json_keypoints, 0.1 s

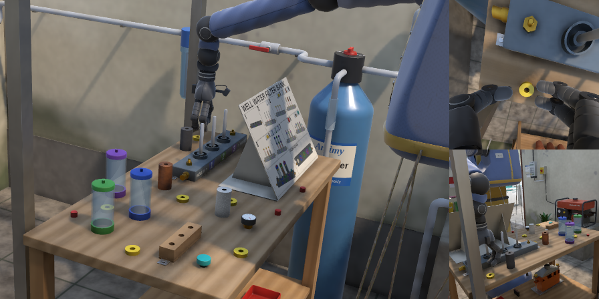R 909 -600 45, 0 1 -100, -20 98 1, 40, tips 0 -32 159, 15 30 161, -15 30 161. Base. Camera -21 1427 798, 36 -87 -35, -91 -41 8
{"arm": {"points": [909.6, -601.7, 165.3, 915.3, -629.3, 44.9, 903.5, -570.7, 45.7], "thumb": [0.0, -31.8, 158.7], "index": [15.2, 30.5, 160.6], "middle": [-15.2, 30.5, 160.5]}, "base": [0.0, 0.0, 0.000]}

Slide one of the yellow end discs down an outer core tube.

{"arm": {"points": [919.4, -592.0, 153.0, 923.4, -619.9, 32.6, 914.6, -560.9, 33.4], "thumb": [0.0, -32.5, 158.3], "index": [15.2, 30.4, 160.8], "middle": [-15.2, 30.4, 160.8]}, "base": [0.1, 0.0, 0.000]}
